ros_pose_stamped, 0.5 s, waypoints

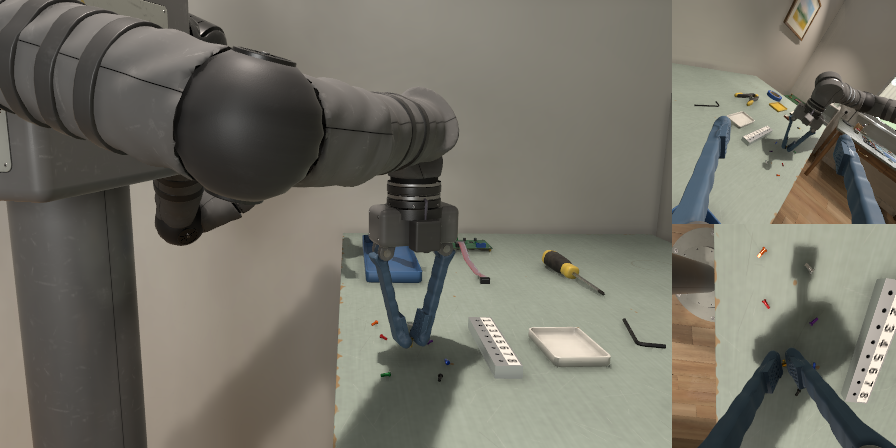R 449 48 33, 0 0 -100, 84 55 1, 5. L 334 354 223, 65 -76 -7, -70 -63 35, 124. Camera 565 -651 314, -28 94 -20, 96 29 0
right_pose: {position: {x: 0.4492, y: 0.0484, z: 0.0325}, orientation: {x: 0.477, y: 0.879, z: 0.002, w: 0.001}}
right_gripper: {position: 0.0053}
left_pose: {position: {x: 0.3343, y: 0.3544, z: 0.2226}, orientation: {x: 0.708, y: -0.184, z: 0.559, w: 0.391}}
left_gripper: {position: 0.1240}

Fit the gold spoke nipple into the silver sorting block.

right_pose: {position: {x: 0.5041, y: 0.1003, z: 0.0523}, orientation: {x: 0.477, y: 0.879, z: 0.001, w: 0.001}}
right_gripper: {position: 0.0063}
